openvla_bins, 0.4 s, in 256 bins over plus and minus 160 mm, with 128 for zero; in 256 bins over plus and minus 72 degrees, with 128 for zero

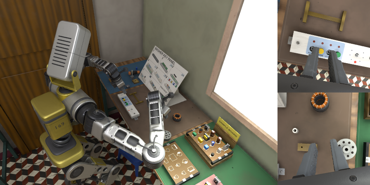R 144 130 1091, 32 51 80, 67 48 -57, 25. L -101 -11 1288, 31 62 72, 45 57 -69, 19. Base. Camera 932, 0 -77 -64

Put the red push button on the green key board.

128 128 128 128 128 128 59 128 128 128 128 128 128 45 128 128 123
